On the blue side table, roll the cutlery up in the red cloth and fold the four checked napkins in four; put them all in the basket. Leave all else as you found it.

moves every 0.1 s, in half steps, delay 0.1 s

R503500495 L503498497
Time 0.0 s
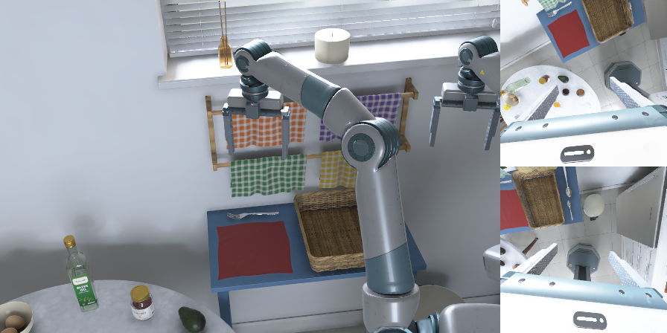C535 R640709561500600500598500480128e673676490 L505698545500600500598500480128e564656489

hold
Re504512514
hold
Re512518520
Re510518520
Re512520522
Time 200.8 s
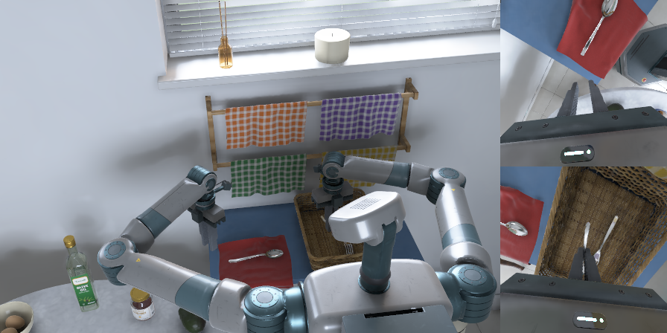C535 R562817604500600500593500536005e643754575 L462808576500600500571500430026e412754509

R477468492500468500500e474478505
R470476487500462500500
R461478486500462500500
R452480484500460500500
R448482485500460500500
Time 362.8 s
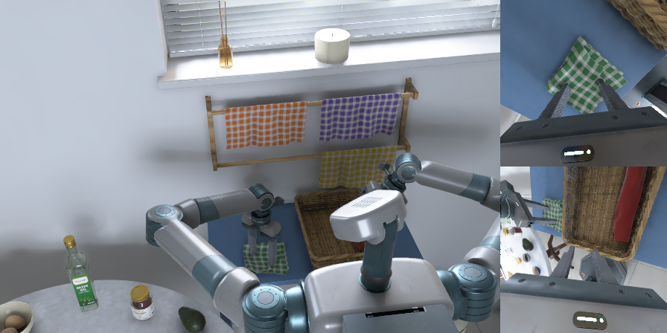C535 R580798578450586496586550508045e692759553 L504837589500600500577500436071e437752539

hold
hold
hold
L501502496500500500507
L503500495
L504500493500498500514
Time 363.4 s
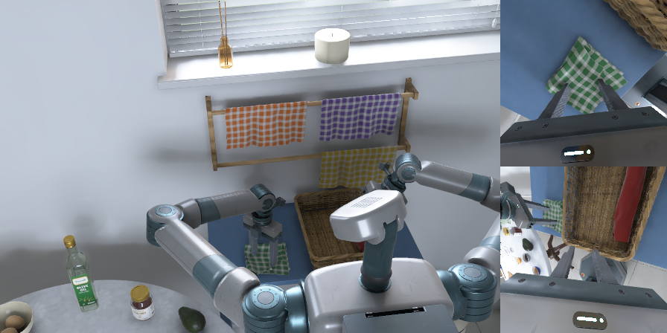C535 R580798578450586496586550508045e692759553 L505837588500600500577500436078e437752540

L506502492
L508502492502498499507
L510500491
L510500491500500500507
L508502492
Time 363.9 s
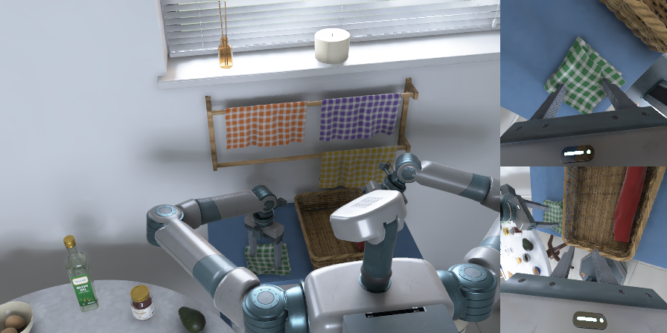C535 R580798578450586496586550508045e692759553 L506837587500600500578500437098e437752540

L508502492500500500508
L508500490
L509500489500500500507
L509502489
L510502491500500500507
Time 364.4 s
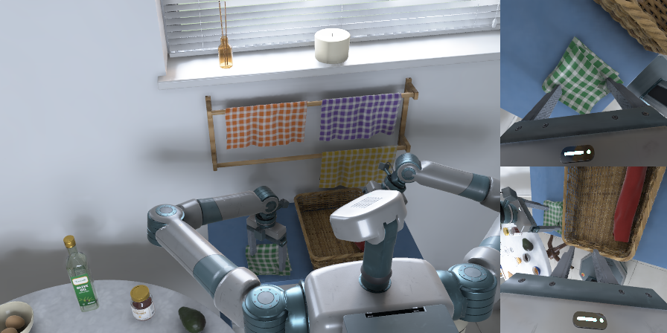C535 R580798578450586496586550508045e692759553 L508837585500600500578500437112e438752540

L508500492
L508500492500500500507
L508500492
L508500492
hold
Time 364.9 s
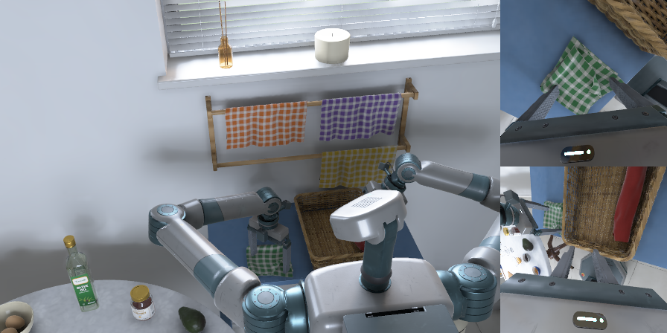C535 R580798578450586496586550508045e692759553 L510837584500600500578500437126e439752541

hold
hold
L501500498
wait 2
L503498497
L507496494
L508488492
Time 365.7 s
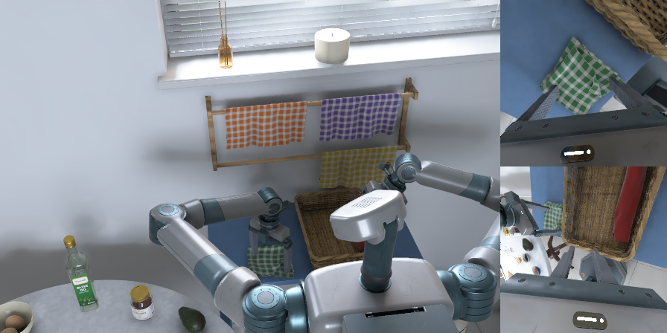C535 R580798578450586496586550508045e692759553 L511837583500600500578500437126e439752541

L508480492500500500490
L504470493500496500490
L500464494500488500490
L493456496500480500500
L484446496500474500489
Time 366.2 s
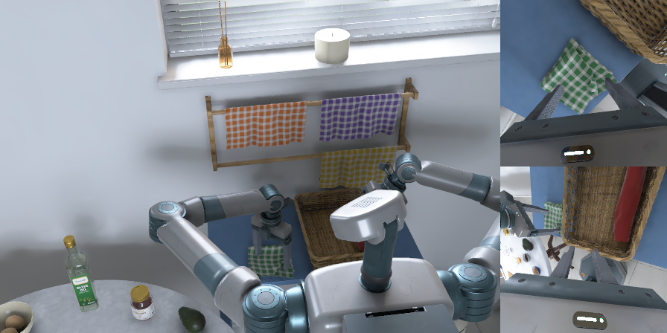C535 R580798578450586496586550508045e692759553 L512831582500600500581500441106e439749541

L477436498500472500500
L472432495500472500495
L472440495500476500500e483464482
L478452496500482500500
L487470497
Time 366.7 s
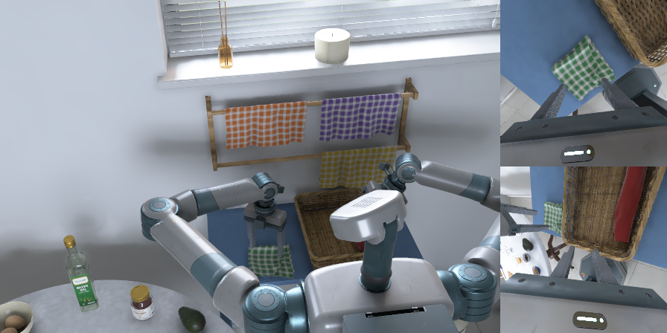C535 R580798578450586496586550508045e692759553 L506819582500600500590500457090e435742537

hold
hold
hold
hold
L499506498500502500484
L499516498500506500460
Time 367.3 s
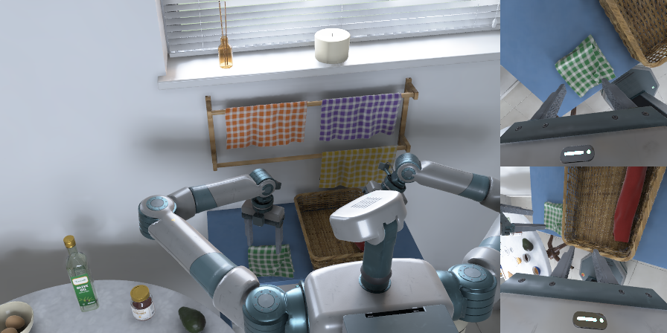C535 R580798578450586496586550508045e692759553 L506817582500600500591500458090e434741536

L498528499500510500460
L497536497500514500463
L497540497500516500500
L498542494500518500482
L499540496502516499500
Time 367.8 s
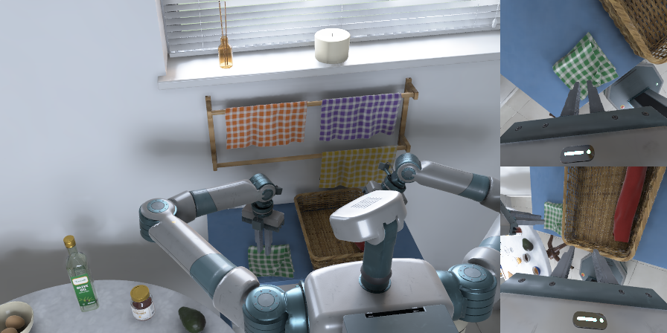C535 R580798578450586496586550508045e692759553 L505823582500600500588500452018e434745537

L499538496499512498500
L499534498
L499530498500504500500
L501528498
L501526498
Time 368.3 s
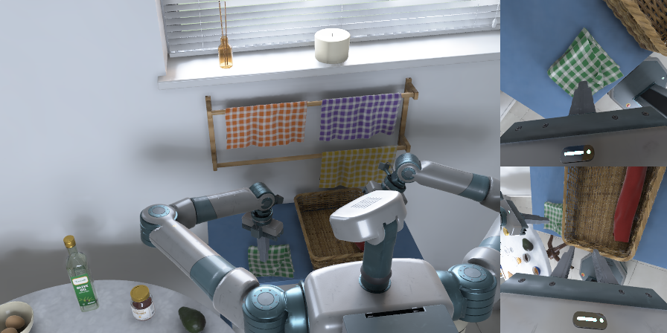C535 R580798578450586496586550508045e692759553 L505832581500600499583500445000e434750537

L501522498
L503520497
L509514494
L514506492
L518500491
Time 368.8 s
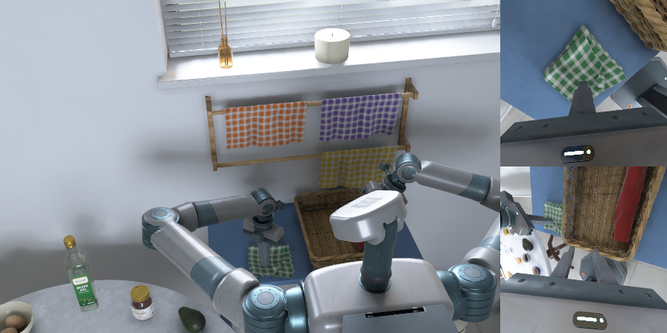C535 R580798578450586496586550508045e692759553 L506836581500600500583500445000e435753537

L520498490
L522498490
L522498490e514494513
L522498490
L520498488
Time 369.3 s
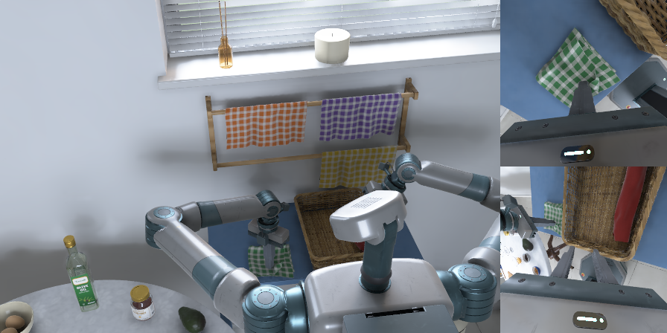C535 R580798578450586496586550508045e692759553 L510836579500600500583500445000e437752540

L520498488
L520498488
L520498490
L522498490
L522498490
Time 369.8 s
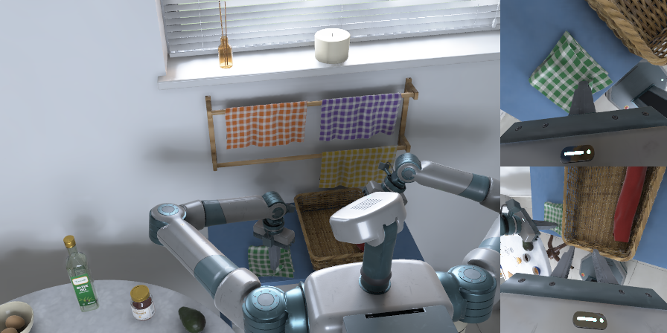C535 R580798578450586496586550508045e692759554 L515836577500600500583500445000e440752542

L522498488
L520498488
L520498488
L516498491
L512498492
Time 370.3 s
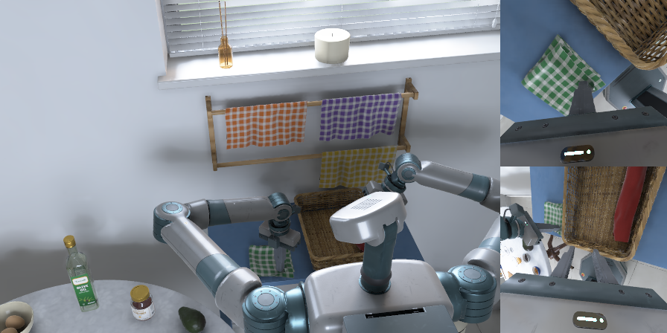C535 R580798578450586496586550508045e692759554 L519836576500600500583500445000e442752543

hold
hold
hold
L505500495
L510500491500498500500
L516500490
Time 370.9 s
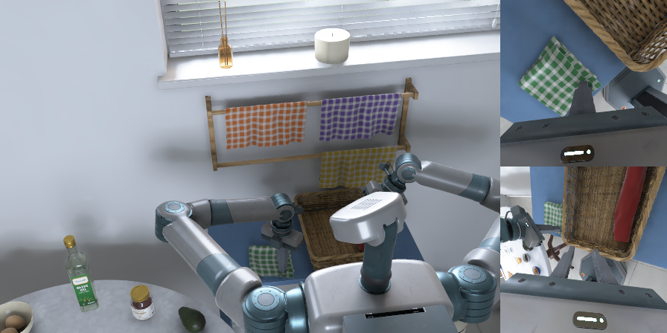C535 R580798578450586496586550508045e692759554 L520836575500600500583500445000e443753544

L516500490
L517500487
L515502488
L511500489
hold
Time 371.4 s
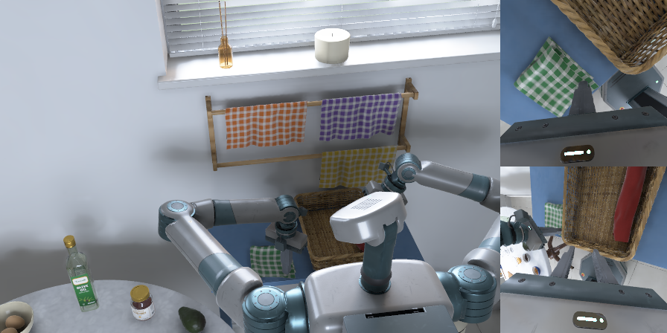C535 R580798578450586496586550508045e692759554 L524837573500600500584500445000e445753546

hold
hold
L499500498
L499502498
L499504498
hold
L499504498
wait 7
L499496498
L499488498500502500500
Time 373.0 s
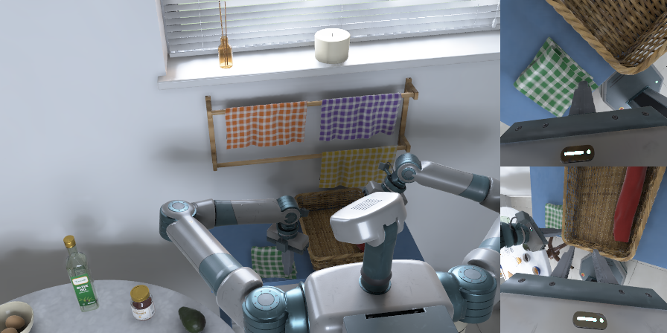C535 R580798578450586496586550508045e692759554 L524837572500600500584500445000e445753546

L499476498
L499464498502500499510
L496456499502490499500
L490454503500480500512
L477454508500472500500
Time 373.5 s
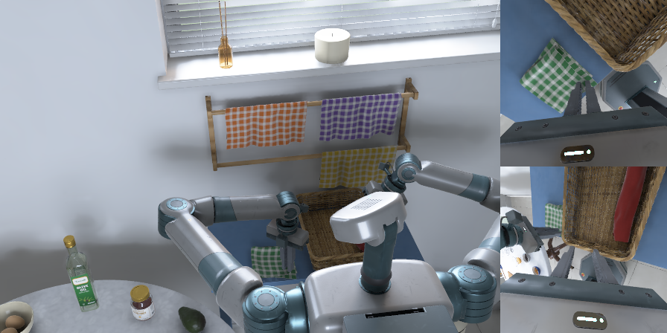C535 R580798578450586496586550508045e692759554 L524830572500600501586500449022e444750545

L464456514500466500512
L448456520500462500500
L435454528500462500512
L420454534500462500500
L414456536500464500504e456476460
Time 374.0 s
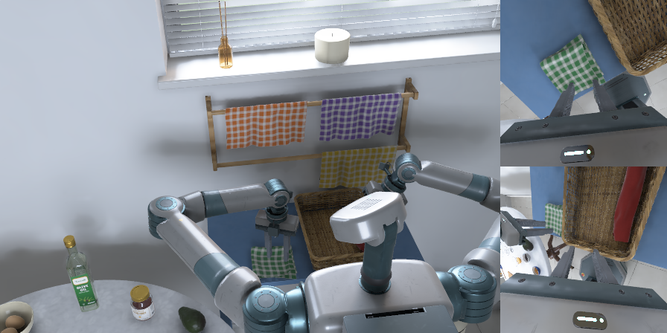C535 R580798578450586496586550508045e692759554 L513821577500600500596500472046e437745539

L422462532500468500500
L440472524500476500500
L466484513
L485492506
hold
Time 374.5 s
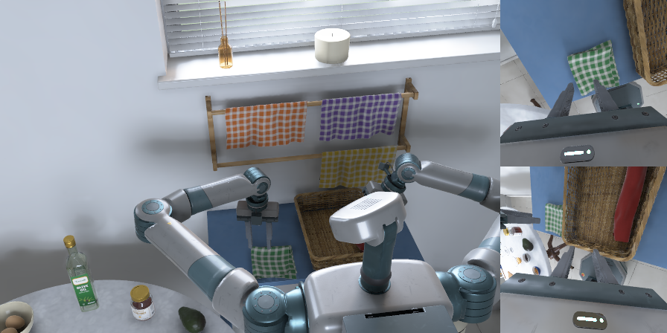C535 R580798578450586496586550508045e692759553 L502816583501600500599499488050e432742534

hold
L494510500500496500500
L486524502500492500496
L477542506500486500500
L473552509501482502497
L477556508501478502500
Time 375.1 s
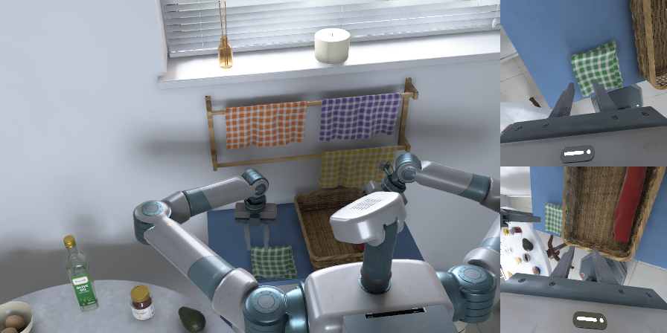C535 R580798578450586496586550508045e692759554 L500819583500600500600500492046e431744533

L483552507501478502500
L488548503502484499500
L494544502502490499500
L498542499e501520504
L499538498500498500500e508516508
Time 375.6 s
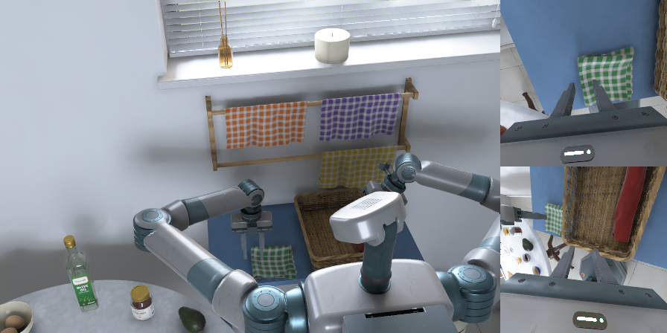C535 R580798578450586496586550508045e692759554 L496830585500600500600500505043e430750533

L499528498
L500518500
hold
hold
hold
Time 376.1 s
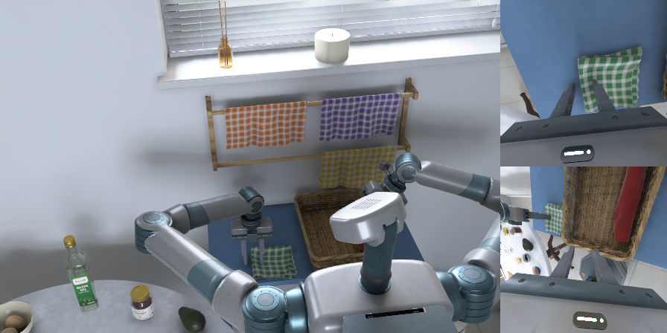C535 R580798578450586496586550508045e692759554 L496836585500600500600500506043e430753533

L501498498
hold
hold
L501500498
L501502498
L501504498
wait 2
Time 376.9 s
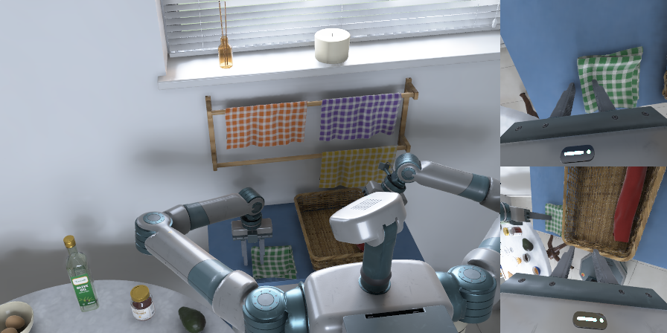C535 R580798578450586496586550508045e692759554 L496837585500600500600500506043e430753533

hold
L499502498
hold
L502502499500500500493
L504502499
L506502498500498500494
L508502500
L508502500500500500494
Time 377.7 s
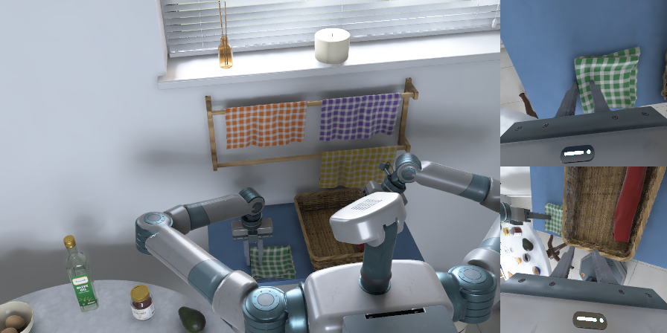C535 R580798578450586496586550508045e692759554 L497837585500600500600500506030e431753533

L510502499
L508502498501500502493
L510502497
L510502497500500500493
L510502499500500500500
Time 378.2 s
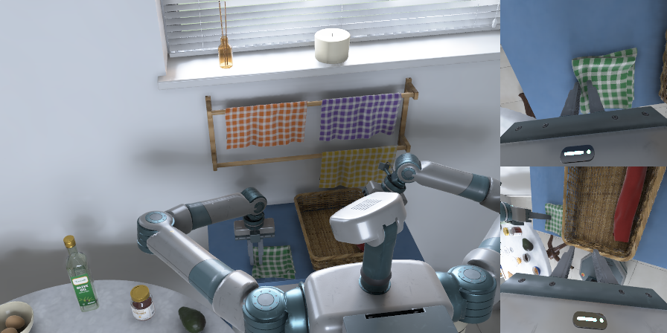C535 R580798578450586496586550508045e692759554 L498837585500600500600500506017e432753534

L508504500500500500493
L508502500500500500493
L508502500
L510502499
hold
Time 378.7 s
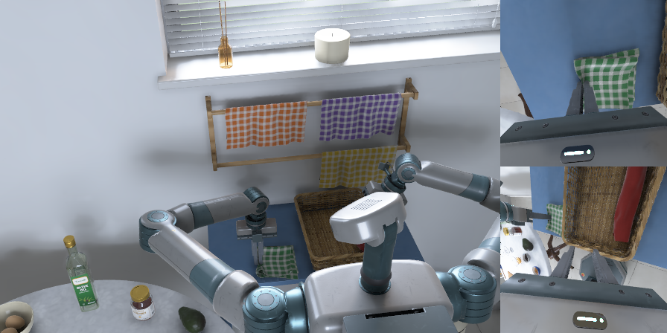C535 R580798578450586496586550508045e692759554 L500837585500600500600500506005e433753536

hold
L503502497
hold
hold
hold
L501500498
L501496498
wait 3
L502486499
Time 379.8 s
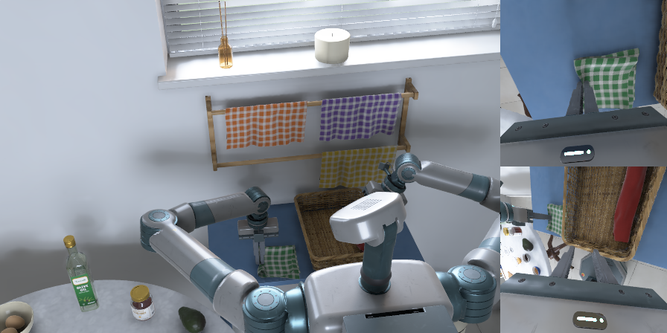C535 R580798578450586496586550508045e692759554 L501837585500600500600500506004e433753536

L504476501
L507460502
L511452501
L513444503
L518444504
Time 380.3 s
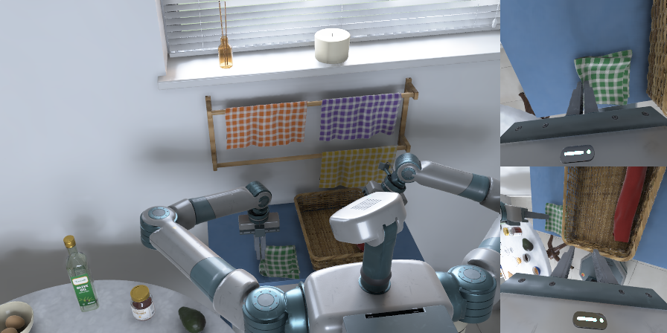C535 R580798578450586496586550508045e692759554 L503829586500600500600500506004e434750537

L519444503499500502500
L522446504
L524446504498498501500
L526448503500498500500e523468517
L528446503
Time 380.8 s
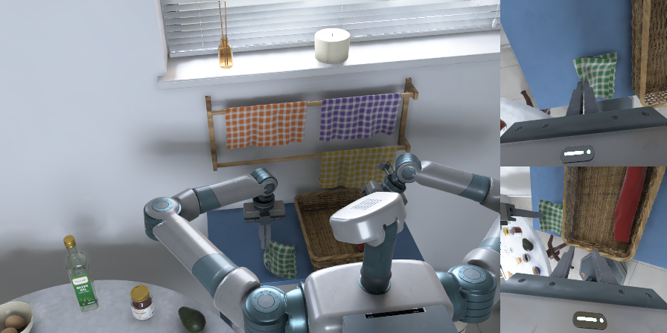C535 R580798578450586496586550508045e692759554 L507818587499600499600501507004e438744539

L528446505
L528448505500498500500
L524448506
L524448506
L524446506500498500500
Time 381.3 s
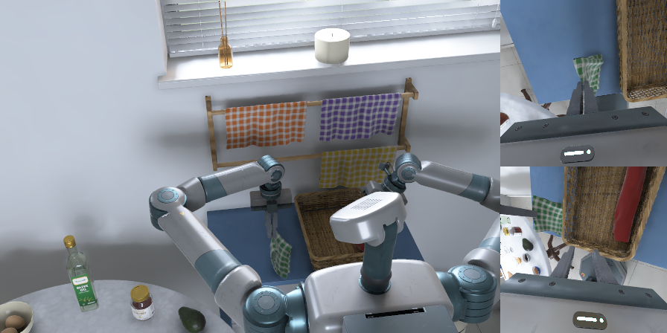C535 R580798578450586496586550508045e692759554 L513808588499600500600501508004e441739542

L526446505
L524448506
L520456505
L515468502500498500500
hold
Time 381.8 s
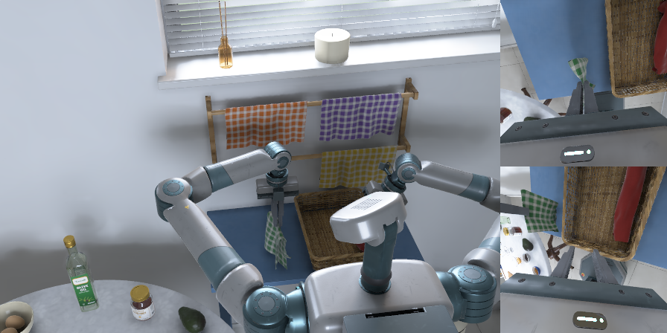C535 R580798578450586496586550508045e692759554 L518798590499600499600501509004e447733544

hold
L499496498
hold
hold
hold
